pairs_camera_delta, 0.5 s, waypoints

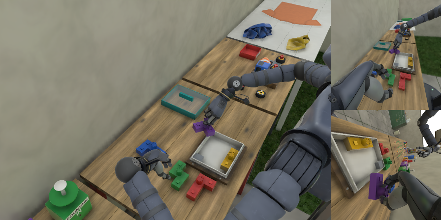R 208 50 1331, -53 51 68, -30 64 -71, 20, tips 15 30 124, 24 66 125, 5 65 125, -10 42 56, -22 42 51. L 7 212 940, 52 62 59, 3 68 -74, 34, tips 15 -22 124, 24 -71 125, 6 -71 125, -10 -41 65, -21 -39 60. Base. Camera 1054, 2 -74 -67

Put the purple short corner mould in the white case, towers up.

R: position x=+28 y=+11 z=-11 rotation rx=-0.1 ry=-15.4 rz=-14.7 grip=-15 thumb thumb_x=+1 thumb_y=+23 thumb_z=-8 index index_x=-2 index_y=-13 index_z=-4 middle middle_x=+0 middle_y=-12 middle_z=-5 ring ring_x=+0 ring_y=+0 ring_z=+0 little little_x=+1 little_y=-1 little_z=+0 | L: position x=+0 y=+0 z=+0 grip=+1 thumb thumb_x=+0 thumb_y=+1 thumb_z=+0 index index_x=+0 index_y=-1 index_z=+0 middle middle_x=+0 middle_y=+0 middle_z=+0 ring ring_x=+0 ring_y=+0 ring_z=-1 little little_x=+0 little_y=+0 little_z=+0
